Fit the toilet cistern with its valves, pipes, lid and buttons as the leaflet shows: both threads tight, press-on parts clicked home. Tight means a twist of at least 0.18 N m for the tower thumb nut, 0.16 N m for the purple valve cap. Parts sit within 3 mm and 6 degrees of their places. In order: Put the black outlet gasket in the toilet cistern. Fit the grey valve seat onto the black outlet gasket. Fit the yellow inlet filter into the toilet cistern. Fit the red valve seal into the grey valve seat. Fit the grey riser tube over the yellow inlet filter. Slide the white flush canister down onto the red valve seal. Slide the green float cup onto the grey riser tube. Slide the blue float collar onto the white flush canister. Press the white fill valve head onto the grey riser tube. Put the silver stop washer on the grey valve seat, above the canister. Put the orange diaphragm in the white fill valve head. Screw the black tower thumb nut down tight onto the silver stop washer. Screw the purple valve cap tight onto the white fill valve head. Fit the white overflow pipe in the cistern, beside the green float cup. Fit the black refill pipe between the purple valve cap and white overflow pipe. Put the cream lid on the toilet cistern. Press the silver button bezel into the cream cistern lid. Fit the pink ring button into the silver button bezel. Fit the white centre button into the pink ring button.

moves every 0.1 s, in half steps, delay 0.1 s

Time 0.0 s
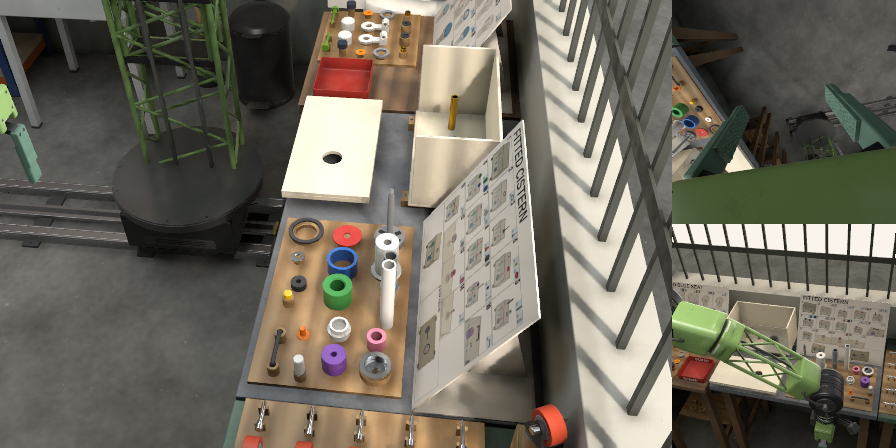C545 R367676449500600500401500512104e364553549

hold
B500501503
B500502512
B500505524
B500508536
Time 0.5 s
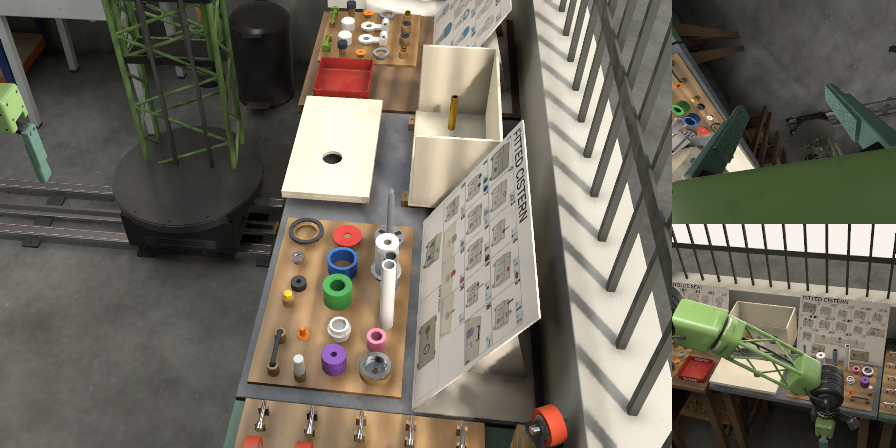C545 R373676449500600500400500510104e367553549

B500510546
B501512556
B502514564
B502516570
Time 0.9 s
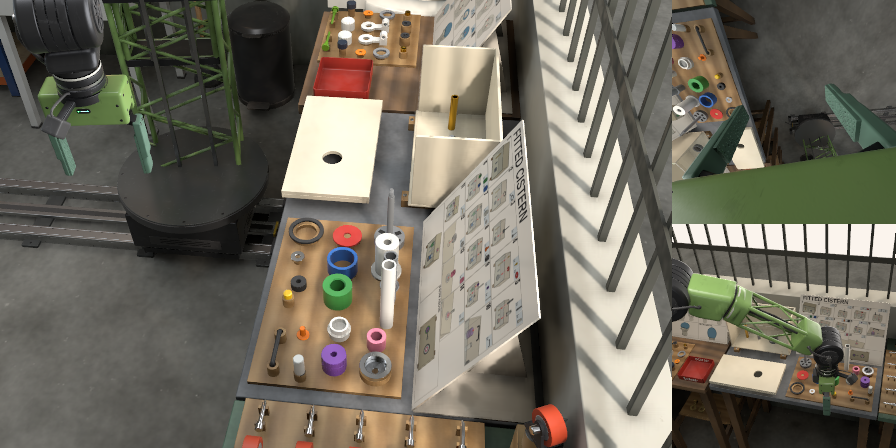C545 R414675453500600500400500495104e391553550

B503516574
B505516577
B505516578
B506516577
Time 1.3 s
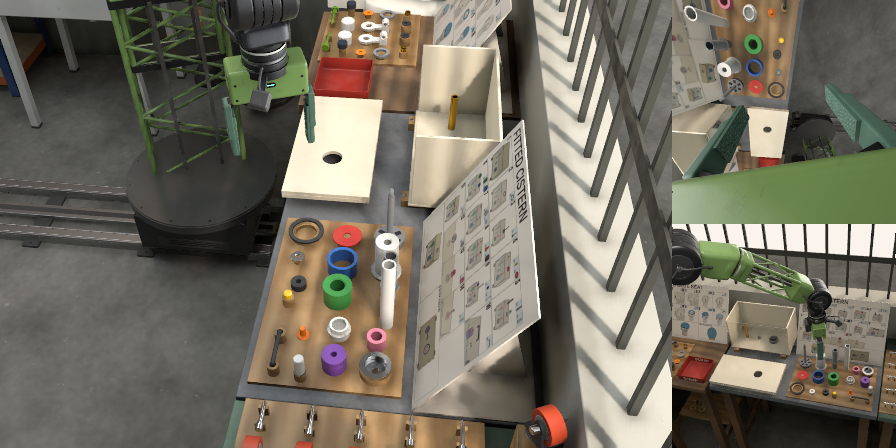C545 R475676468500600500404500472104e429553558

B507515573
B507514568
B507512561
B506509553
